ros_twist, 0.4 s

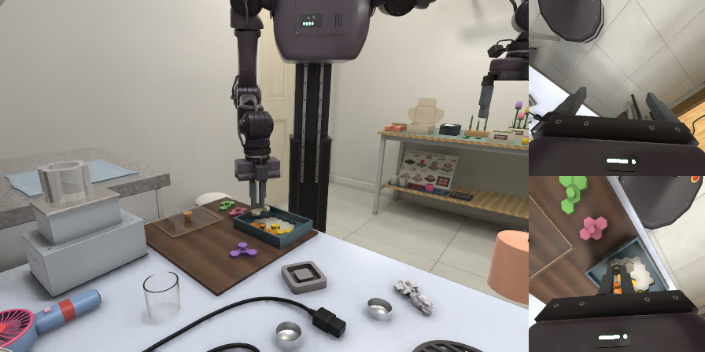R 365 -176 67, 0 0 -100, -34 94 0, 11. L 361 423 305, 0 0 -100, 0 100 0, 110. Base. Camera 1109 -116 370, -96 -5 -29, -5 100 0

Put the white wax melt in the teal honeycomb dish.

right_twist: {linear: {x: 0.002, y: -0.003, z: -0.055}, angular: {x: 0.00, y: 0.00, z: 0.00}}
right_gripper: {position: 0.000}
left_twist: {linear: {x: 0.000, y: 0.000, z: 0.000}, angular: {x: 0.00, y: 0.00, z: 0.00}}
left_gripper: {position: 0.110}
cmd_vel: {linear: {x: 0.000, y: 0.000}, angular: {z: 0.000}}
